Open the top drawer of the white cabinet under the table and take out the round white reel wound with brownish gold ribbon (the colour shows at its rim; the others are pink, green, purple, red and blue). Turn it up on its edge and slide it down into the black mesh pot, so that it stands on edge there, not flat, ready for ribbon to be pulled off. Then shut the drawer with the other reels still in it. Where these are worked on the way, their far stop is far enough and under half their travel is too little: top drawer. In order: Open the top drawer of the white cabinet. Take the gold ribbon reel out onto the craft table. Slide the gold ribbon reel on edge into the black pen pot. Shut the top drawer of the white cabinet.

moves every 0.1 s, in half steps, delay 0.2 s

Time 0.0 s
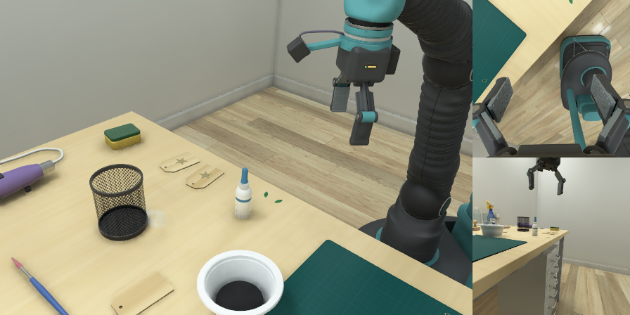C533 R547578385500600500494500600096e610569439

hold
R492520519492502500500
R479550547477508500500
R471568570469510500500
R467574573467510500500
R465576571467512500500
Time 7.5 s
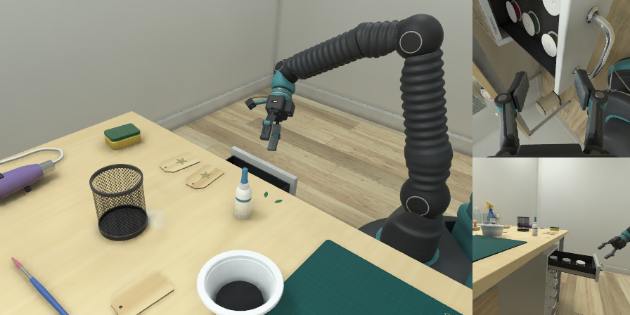C533 R527647488477565428540574554075e611568476

hold
hold
R498504484511504495504
R498508468524506490500
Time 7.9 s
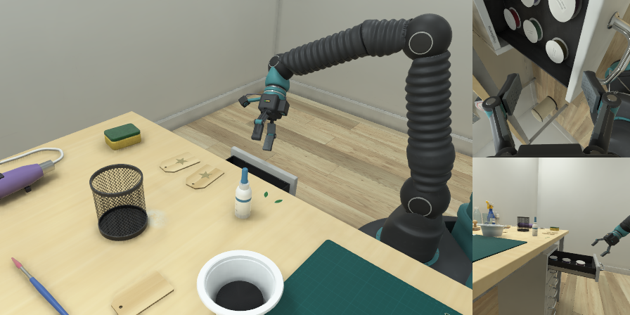C533 R524645485477569431542571557076e611568475

R498508459532506487500
R496510462531508486500
R496508462530508488500
R498508461530506488500
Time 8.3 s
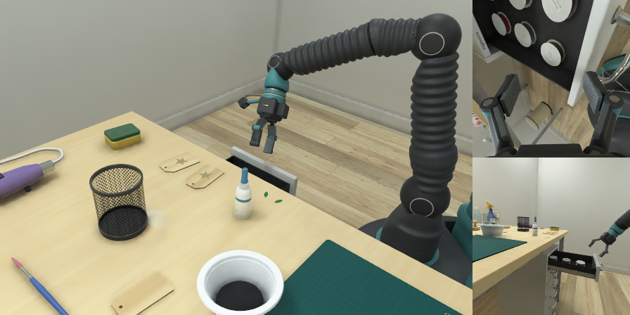C533 R523647478480581445549557566080e616566468

R498506461530506488500
R498508459530508488500
R498516459530508488500
R497524457530506488500
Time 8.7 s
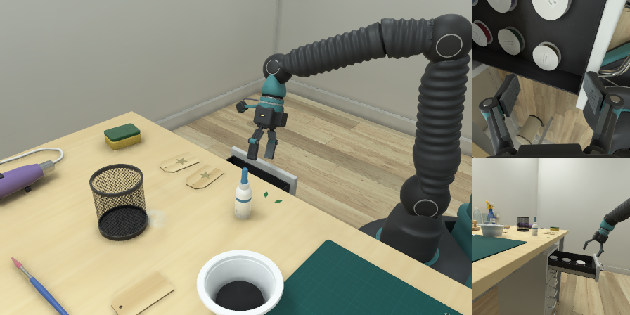C533 R523649470486593466558536574080e619565464

R497536455528506488500
R496546453526506489500
R496560453524506490500
R497564455520504491500
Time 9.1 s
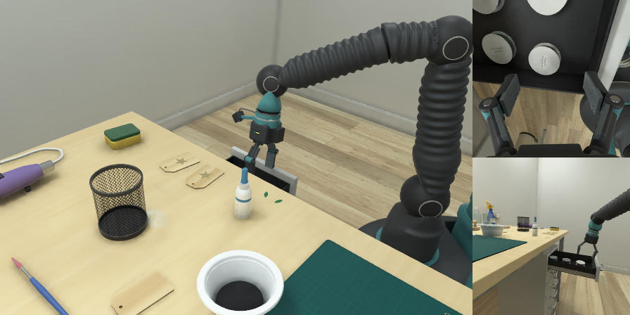C533 R522655460494599487564513576080e615566461

R499542471513502495500
R499514490
hold
hold
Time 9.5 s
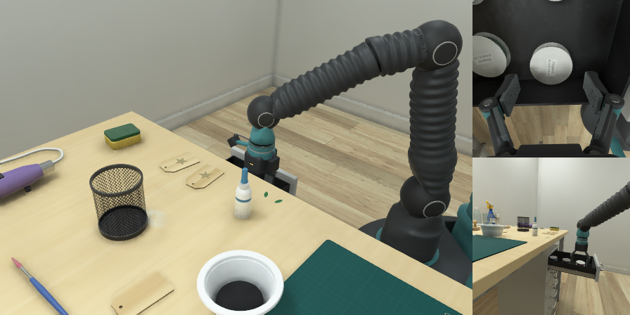C533 R521666452500600501566500575080e608567458

R500520500
R500540500
R501548502
R501544502500500500468
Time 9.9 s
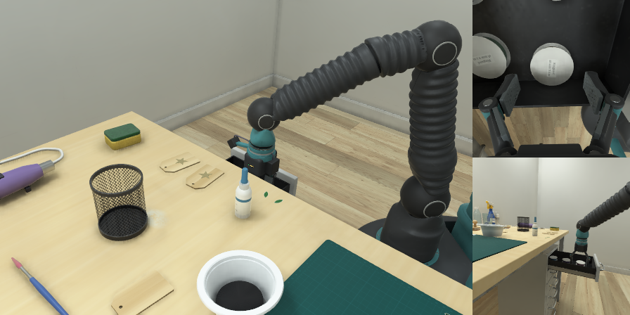C533 R521669452500600500566500575080e607568458

R500532500
R500514500
R500504500
hold
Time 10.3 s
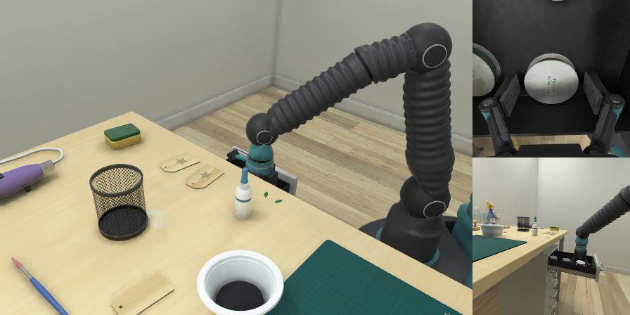C533 R521677453500600500566500575080e603568458

hold
hold
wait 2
R500462500
R500426500
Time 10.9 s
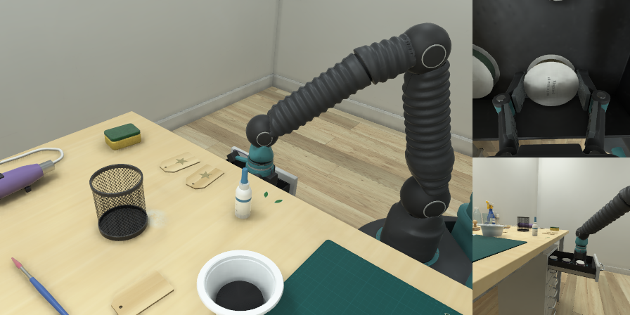C533 R521677453500600500566500575061e603569458

R502414499496504499500
R501424498491506498500
R503434497483512498500
R505448495477518498500
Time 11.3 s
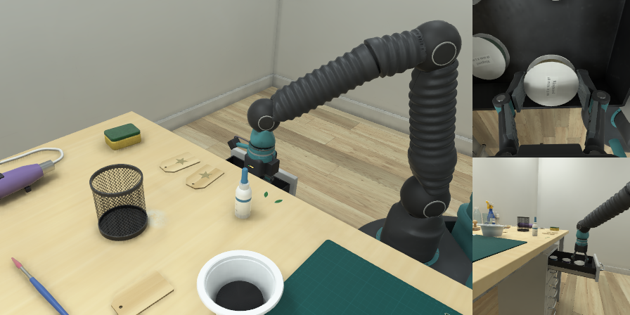C533 R521663452500600498568502574061e611567459

R504454493470520497500
R504458493468520498500
R506458492468522498500
R506458492470522496500
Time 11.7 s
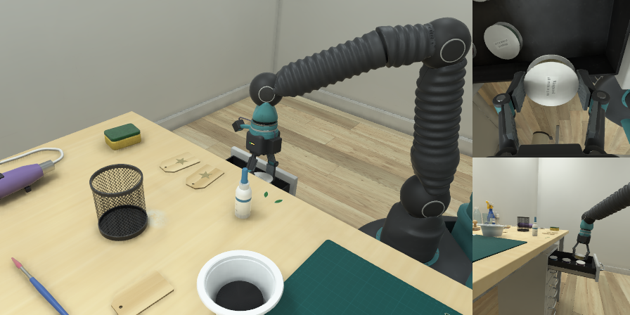C533 R522651451499598480576513563061e615566461

R504458493468522496500
R504458493468522498500
R506458490468522498500
R503460489468520498500
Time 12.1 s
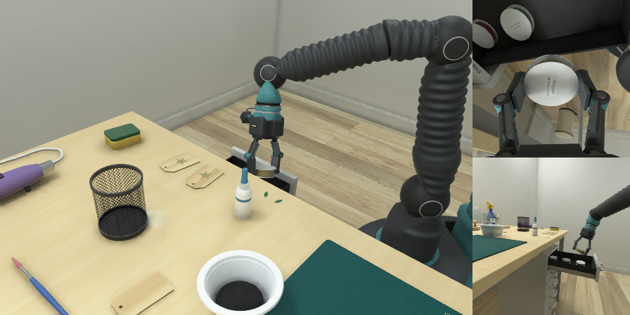C533 R523642449496591458586525545061e619565462

R501462487468520498500
R500462485468522498500
R499462482468522498500
R498464478468522498500
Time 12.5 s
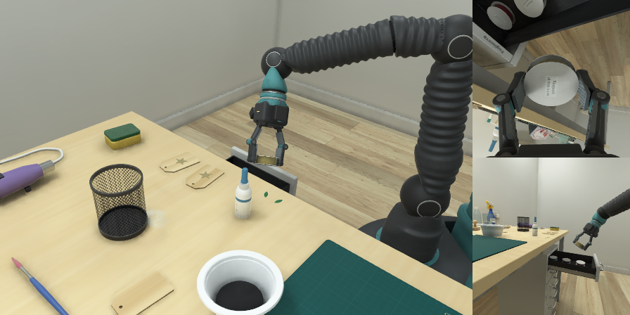C533 R524633447488579440592532524061e623565462

R496466476468522498500
R493466475468522498500
R490468471468522498500
R490470470468522498500
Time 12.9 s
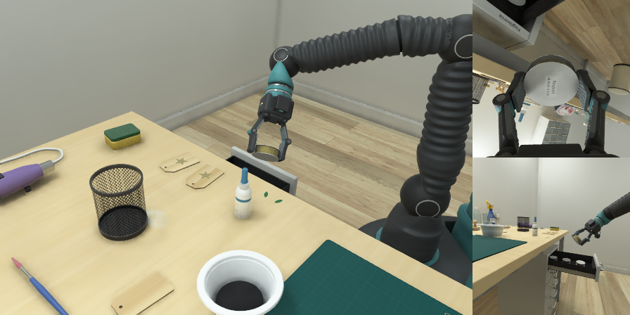C533 R523625442478563426594533500061e627564462

R489470468468522498500
R489470466468522498500
R489472466468522498500
R489470468468522498500
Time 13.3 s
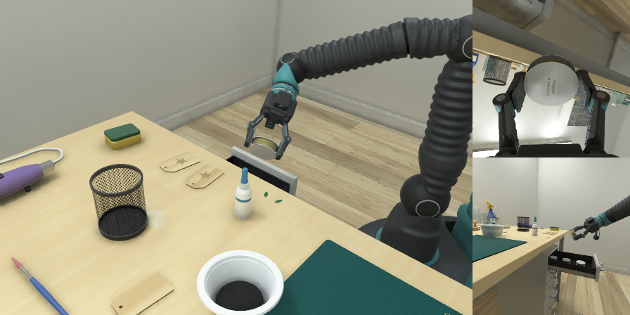C533 R520619435466545418593529477061e630564461

R489470468470522497500
R489472468470522497500
R488474464469522500500
R485478460469520500500
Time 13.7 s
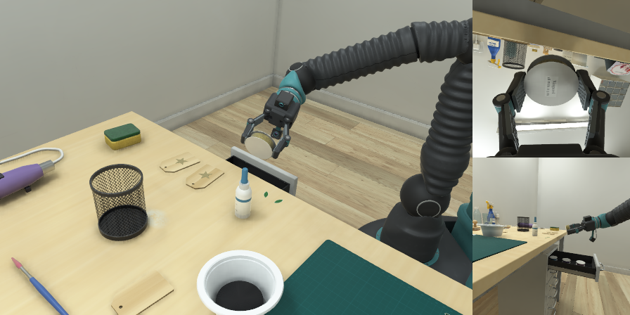C533 R518612428453527416588520457061e635564460

R480490456473520499500
R476500448475518498500
R472512439475516498500
R469520438479514499500
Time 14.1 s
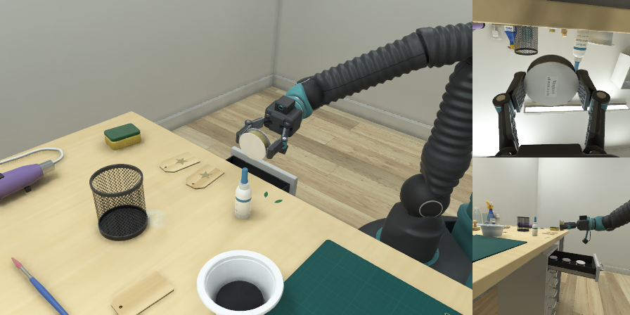C533 R514609419440509420580508441061e636564460

R481516459487510499500
hold
hold
R500500500
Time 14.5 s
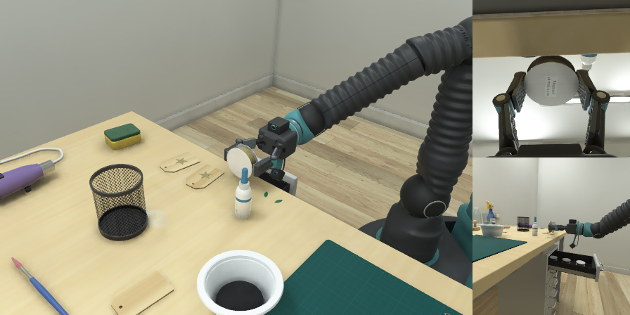C533 R509612409433500426574500433061e631564459

R499502498
R500512500
R500522500
R500520500
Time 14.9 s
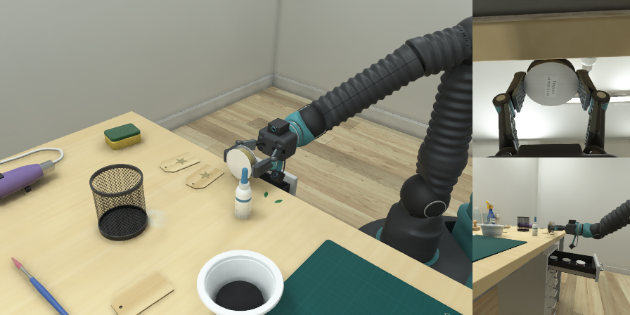C533 R509613409433500425575500433061e630564459

R500514500500500500522
hold
R500502500
hold
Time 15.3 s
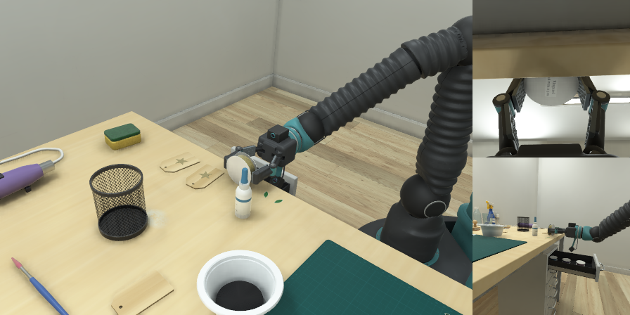C533 R509616409433500425575500433061e628564459

hold
hold
hold
hold
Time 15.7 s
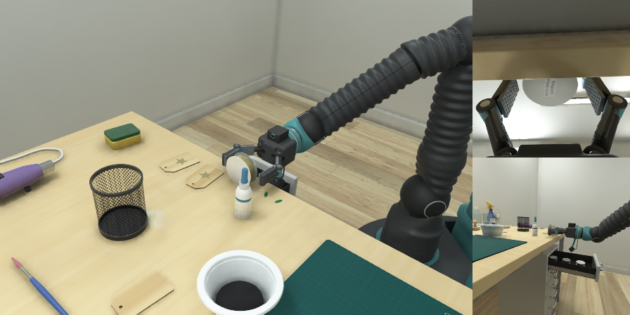C533 R509616409433500425575500433083e628564459

R508486506513490501500
R514474513525482502500
R514470515530478503500
R513474509532478502500
R510476506532478502500
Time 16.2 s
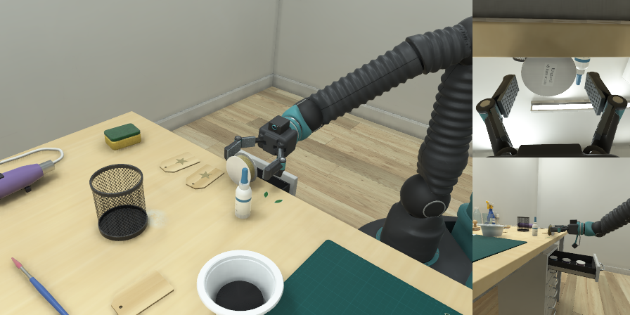C533 R511612411442510419581510443083e632564460

R507478504530480503500
R504482501530480503500
R505482495532478502500
R502484493532478502500
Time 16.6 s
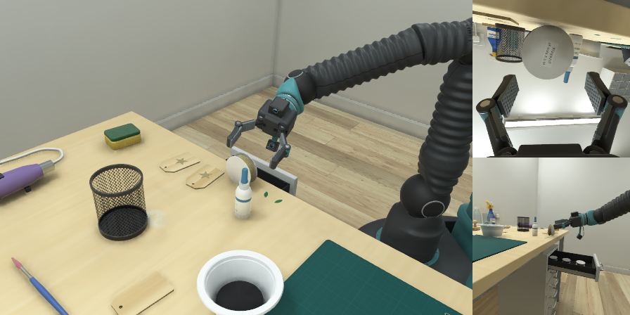C533 R513607411454529416589523460083e632564460

R503484495530478503500
R503486495530478503500
R503486495529478501500
R502488493529478501500
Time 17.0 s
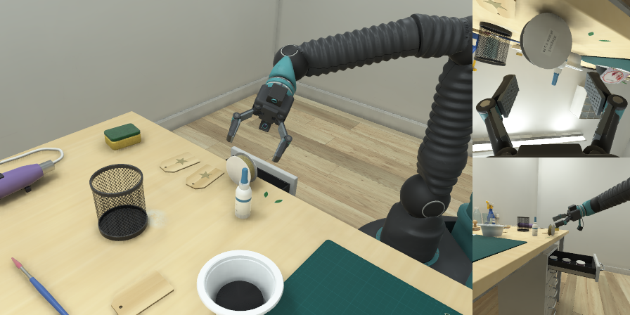C533 R514604410468548418593531481083e628564460

R502488493530480503464
R501492496530480503500
R501492496530478503500
R498494494532478502500
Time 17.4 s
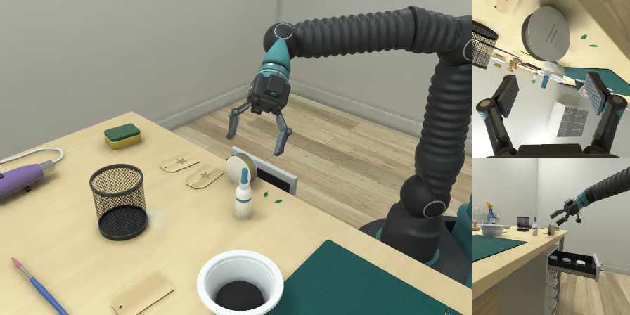C533 R514601409479565427594534503081e622565459

R500496494530478503500
R500498494530478503500
R498498494530480503500
R498500492530480503500
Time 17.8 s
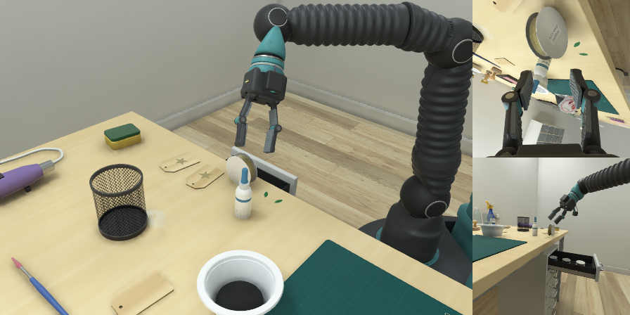C533 R514600408489580441591532526047e615566457

R498502492529478501500
R498502492531478500500
R498502494532478502500
R498500494530478503500
